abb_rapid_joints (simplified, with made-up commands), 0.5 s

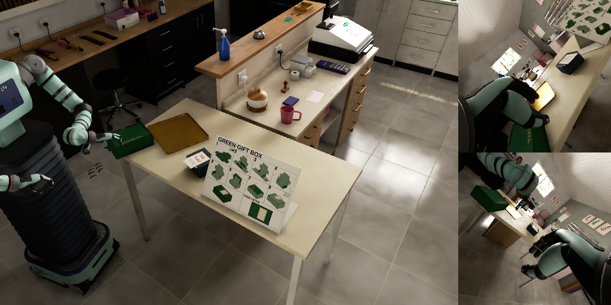R joints 59 84 -88 122 80 -4 -3, 394 -198 1067, 20 28 -94, 54 77 34, 26, tips 12 20 104, 17 58 106, 3 59 105. L joints 35 14 -46 95 39 -157 155, 474 163 1033, 25 32 -91, -54 -73 -41, 36, tips 13 -15 104, 17 -63 105, 4 -63 105. Torso joints 411. Base. Camera 1489 -842 2113, -30 70 -65, 93 37 -2
T_ROB_R: MoveAbsJ [59.0,83.5,-87.6,121.6,79.9,-3.8,-3.0], v10, fine, tool0;
T_ROB_R: g_MoveTo 26.3;
T_ROB_R: Set_thumb [12.3,19.5,104.4];
T_ROB_R: Set_index [17.4,58.2,105.6];
T_ROB_R: Set_middle [3.2,58.7,105.1];
T_ROB_L: MoveAbsJ [34.8,14.3,-45.6,95.2,39.1,-157.3,154.5], v10, fine, tool0;
T_ROB_L: g_MoveTo 35.9;
T_ROB_L: Set_thumb [12.5,-15.0,104.5];
T_ROB_L: Set_index [17.4,-63.5,105.1];
T_ROB_L: Set_middle [3.6,-63.4,105.1];
Set_torso [410.5];
Set_base [0.0,0.0,0.0];

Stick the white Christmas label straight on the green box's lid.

T_ROB_R: MoveAbsJ [59.7,83.5,-88.3,121.6,80.5,-3.4,-3.7], v300, fine, tool0;
T_ROB_R: g_MoveTo 26.2;
T_ROB_R: Set_thumb [12.3,20.0,103.8];
T_ROB_R: Set_index [17.8,58.7,105.6];
T_ROB_R: Set_middle [3.3,58.2,105.8];
T_ROB_L: g_MoveTo 36.1;
T_ROB_L: Set_thumb [12.7,-14.8,104.5];
T_ROB_L: Set_index [17.4,-63.3,105.2];
T_ROB_L: Set_middle [3.6,-63.1,104.7];
Set_base [126.3,-31.1,5.4];
